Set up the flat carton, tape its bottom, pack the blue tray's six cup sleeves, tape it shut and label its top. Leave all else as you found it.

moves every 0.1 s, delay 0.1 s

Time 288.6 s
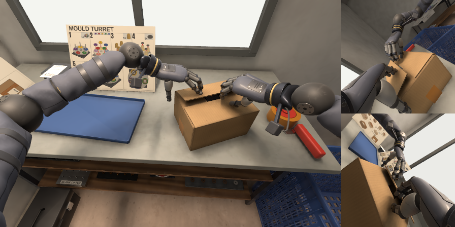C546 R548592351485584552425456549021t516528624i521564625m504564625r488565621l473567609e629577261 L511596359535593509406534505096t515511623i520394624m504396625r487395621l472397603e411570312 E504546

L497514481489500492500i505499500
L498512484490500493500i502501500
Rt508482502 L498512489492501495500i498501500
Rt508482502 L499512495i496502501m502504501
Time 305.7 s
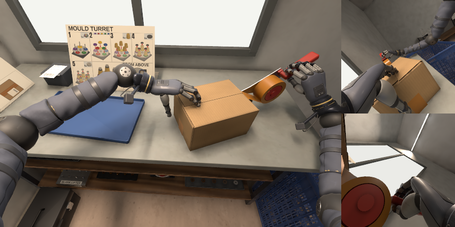C546 R610585382472505596460409493017t511526625i521556624m504560625r487561622l472562610e600613271 L510602350548587495412548499096t515511623i521400625m504396625r487395621l472397603e404581306 E504546

R483476495505500487500t513536486
R480474494505499484500e511493496
R479473494505499483500m500498500l500493499e512491497 Lm499505501
R477473494506499483500e511492498 Lm499505502
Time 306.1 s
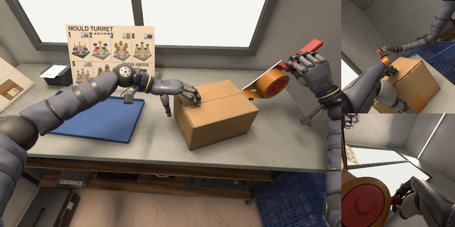C546 R605575380473504596443419487018t512525625i521556624m504560625r487561622l472562610e603611269 L510602350548587495412548499096t515511623i521400625m504396625r487395621l472397603e404581306 E504546

R475475493506499483500t513537485i500495498
R474478492506499482500l498493498
R472480491507499481500r500495498
R471481490507498481500t513537485
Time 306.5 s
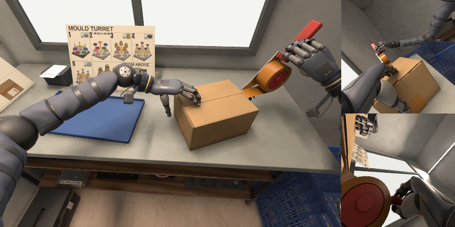C546 R596565377474502597422440481018t513525625i521556624m503560626r487561622l472561610e608607269 L510602350549587495413549499096t515511623i521400625m504396626r487395621l472397603e404581306 E504546

R470482491506498482500
R470485491506499482500l498495499
R469488490506499482500l497495499e510489497
R468491489506499482500
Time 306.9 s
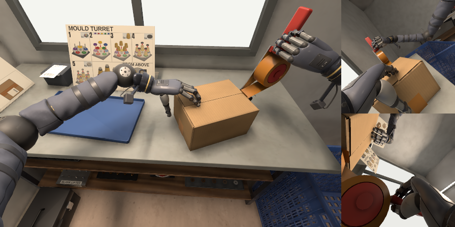C546 R584557373474500596408469475018t515525625i521557624m503560626r487561622l473560610e612603268 L510602350549587495413549499096t515511623i521400625m504396626r487395621l472397603e404581306 E504546

R468494489506499481500r501496498
R467495490506499481500
R468495490506499482500t510536485m501497499 Lm500505500
R472496491505499485500i499493498r500497499
